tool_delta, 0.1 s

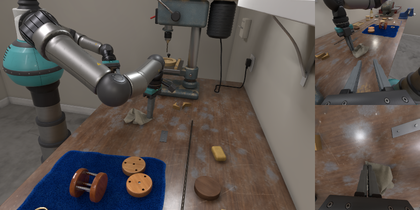R -13 452 777, -7 100 4, -50 0 -87, 2. L -175 371 907, 33 47 -82, -92 -1 -38, 35. Camera 466, 2 46 89, 100 -4 0

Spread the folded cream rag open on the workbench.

R497503492499499503501 L500500500
